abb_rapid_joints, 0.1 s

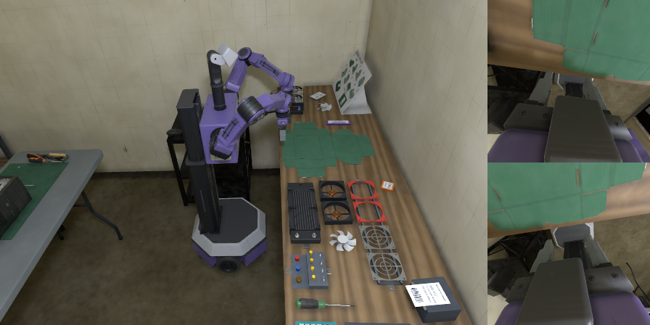R joints 150 19 55 116 -17 -76 88, 368 -30 938, 0 2 -100, 0 -100 -2, 61. L joints 153 53 38 123 -30 -87 74, 406 214 918, 0 -9 -100, -1 -100 9, 61. Torso joints 611. Base. Camera 300 -1548 1964, -8 78 -62, 100 4 -8
T_ROB_R: MoveAbsJ [150.0,18.8,54.8,115.7,-16.8,-76.4,88.2], vmax, fine, tool0;
T_ROB_R: g_MoveTo 61.0;
T_ROB_L: MoveAbsJ [153.4,53.3,38.0,123.3,-30.5,-87.3,74.3], vmax, fine, tool0;
T_ROB_L: g_MoveTo 61.0;
Set_torso [611.1];
Set_base [0.0,0.0,0.0];

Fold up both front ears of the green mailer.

T_ROB_R: MoveAbsJ [147.7,28.1,48.2,120.5,-25.4,-73.3,83.6], vmax, fine, tool0;
T_ROB_R: g_MoveTo 44.0;
T_ROB_L: MoveAbsJ [148.4,53.0,36.7,124.1,-37.5,-81.1,72.6], vmax, fine, tool0;
T_ROB_L: g_MoveTo 44.0;
